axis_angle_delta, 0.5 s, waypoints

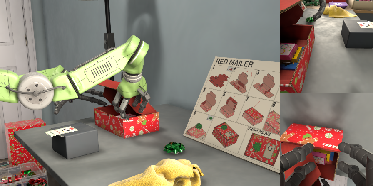R 553 -148 864, 18 51 -84, -97 -5 -24, 40, tips 18 -28 147, 18 28 146, -18 28 147, -18 -28 147. L 466 79 853, 5 -93 -37, -100 -6 0, 126, tips 19 101 127, 18 -102 129, -18 -101 129, -18 100 130. Base. Camera -38 -1281 1169, 48 86 -19, 87 -49 -5

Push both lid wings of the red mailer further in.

right position: 0.0 -0.2 0.1; rotation: -0.55 0.76 0.34 0.1; gripper: 4.0; thumb: 0.0 0.1 0.0; ring: 0.0 0.0 -0.1
left position: 0.0 0.2 0.1; rotation: 0.49 0.31 -0.81 0.4; thumb: 0.0 -0.1 -0.1; index: 0.0 0.2 0.1; middle: 0.0 0.0 0.0; ring: 0.0 0.2 -0.2
base: 0.0 0.0 0.0
